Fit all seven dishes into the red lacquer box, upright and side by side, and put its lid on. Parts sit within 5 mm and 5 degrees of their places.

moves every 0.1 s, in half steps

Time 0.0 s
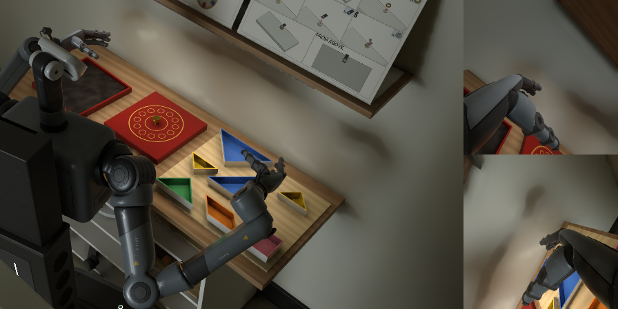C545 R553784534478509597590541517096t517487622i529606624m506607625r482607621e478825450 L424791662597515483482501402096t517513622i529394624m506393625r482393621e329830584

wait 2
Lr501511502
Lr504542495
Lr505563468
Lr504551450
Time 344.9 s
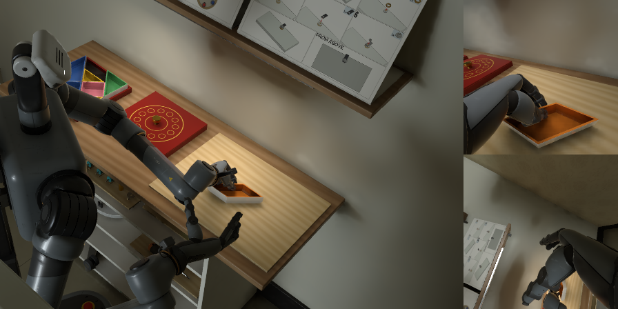C545 R515750455513486598595530491096t517487622i529606623m506607625r482607621e420812409 L539843560555584503507499400003t517462624i524443625m506444625r487460566e440799582

Lt503478491i499513495m500513494r500500498
Lt505466481i498519491m500519489r500500497
L500504500t506463478i498519491m500519489
Li498519491m500520489r500500497
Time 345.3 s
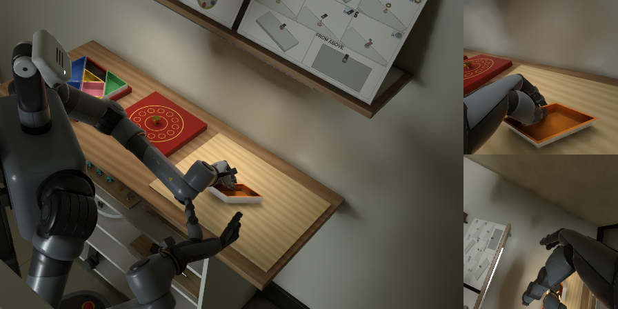C545 R515750455513486598595530491096t517487622i529606623m506607625r482607621e420812409 L540843560555583503507499400000t517459623i524446624m506446624r487460563e440799582

L500496500r500500497
L500490500i498520490e503492507
L500474500t505467481i498519491m500518489r500500497
L500462500t504473486i499515493m500515491
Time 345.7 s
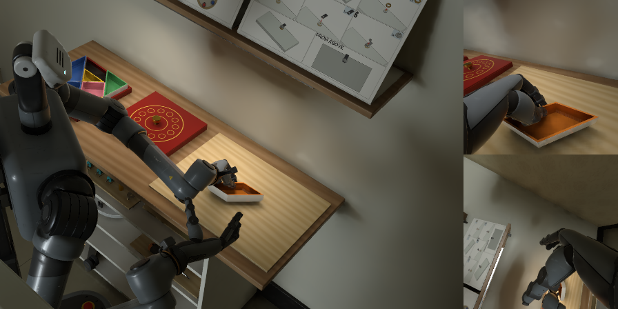C545 R515750455513487598595530491096t517487622i529606623m506607625r482607621e420812409 L540841560555583503507499400000t517459623i524446624m506446625r487460560e440798583

L500454500500506500500t504475488i499514494m500514492r500499497
L503452501500512500500t505471485i499516493m500516491
L503458501500520500500t505467482i499518492m500517490
L506466499498528501500t506464479i498520490m500519488r500499499e487480537
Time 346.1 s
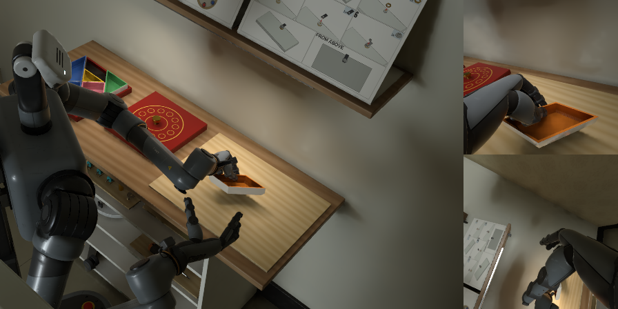C545 R515750455513486598595530491096t517487622i529606623m506607625r482607621e420812409 L540832560555584498498499400000t517460623i524446624m506446624r487459557e439796587

L510478502498538501500e481476544
L512488503499548498500r500499499e474476548
L512496501499552498500e470476548
L512500501500552500500e472476542
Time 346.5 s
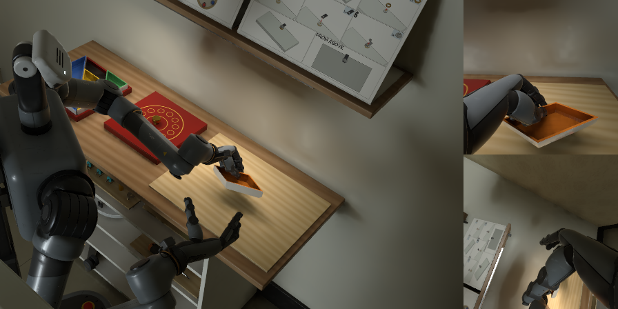C545 R515750455513486598595530491096t517487622i529606623m506607625r482607621e420812409 L542829560551583480465498406000t517459623i524446624m506447624r486457556e434791597

L512502501498546501500e476478534
L511506499497540499500e482480527
L509510500499532498500
L505512502500522500500
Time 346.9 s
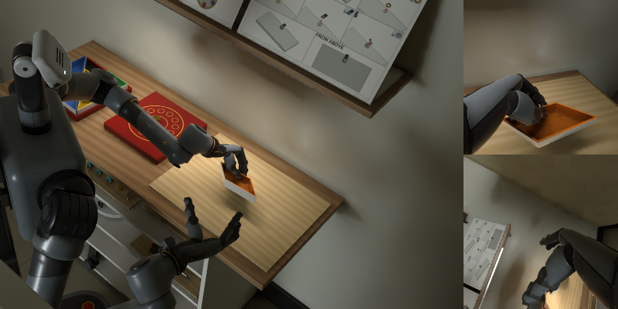C545 R515750455513486598595530491096t517487622i529606623m506607625r482607621e420812409 L545830559543583465439498421000t517459623i524446624m506447624r486457556e430787603

L503510501498512501500
L502508499498506501500
hold
hold
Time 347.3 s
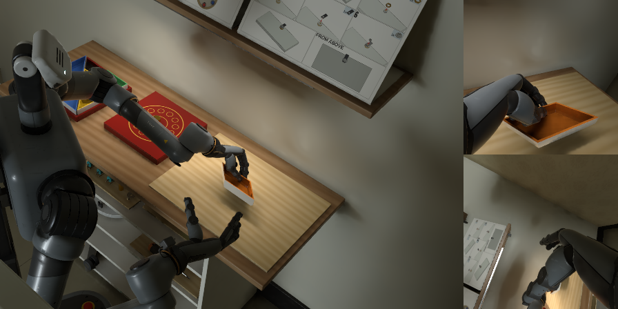C545 R515750455513486598595530491096t517487622i529606623m506607625r482607621e420812409 L545832559540583462434497425000t517459623i524446624m506447624r486457556e430786603

hold
L498504501501500497500
L498510501
L497522499502500495500
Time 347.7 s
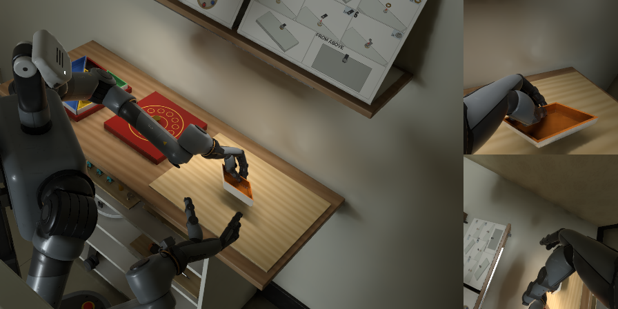C545 R515750455513486598595530491096t517487622i529606623m506607625r482607621e420812409 L545833559542583463434499425000t517459623i524446624m506447624r486457556e429787603

L499528498505500491500
L497534499505500491500
L498534501504500494500
L497530499503502496500
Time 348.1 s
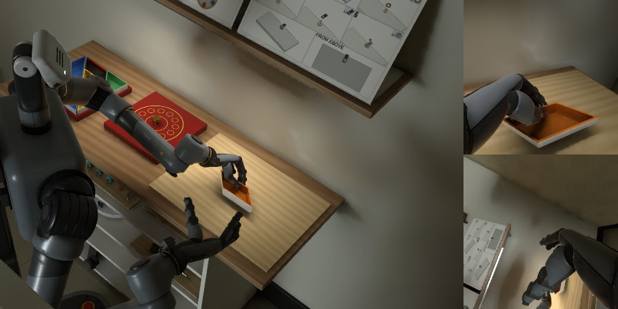C545 R515750455513487598595530491096t517487622i529606623m506607625r482607621e420812409 L545841559546582465434505425000t517459623i524446624m506447624r486457556e427792600

L499522498501502497500
L500514500e501502497
L500508500
hold
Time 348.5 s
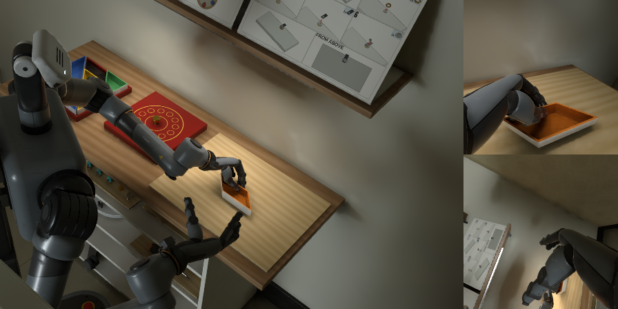C545 R515750455513487598595530491096t517487622i529606623m506607625r482607621e420812409 L545843559547581465434506425000t517459623i524446624m506447624r486457556e427793600

hold
L498498501t504472486i499516493m500515492
L498494501t501490497i500505498m500505498
L501494502t500501500i500499500m500499500
